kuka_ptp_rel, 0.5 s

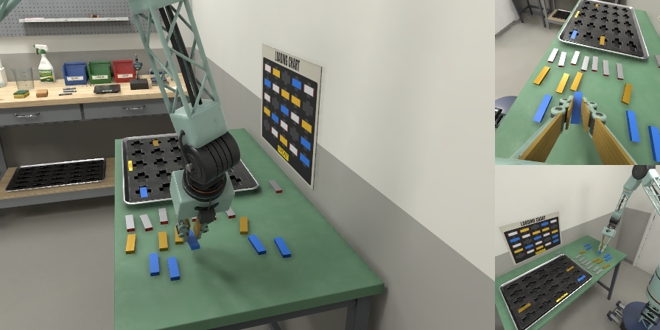R joints 7 43 121 58 41 -156, 653 110 78, -6 56 -82, 99 11 0, 21. Torso joints 227. Base. Camera 534 -812 651, 26 88 -39, 96 -28 0

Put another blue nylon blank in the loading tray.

PTP_REL {A1 -10.71, A2 -0.80, A3 1.08, A4 9.59, A5 -2.93, A6 1.89}
GRIP(10.3)
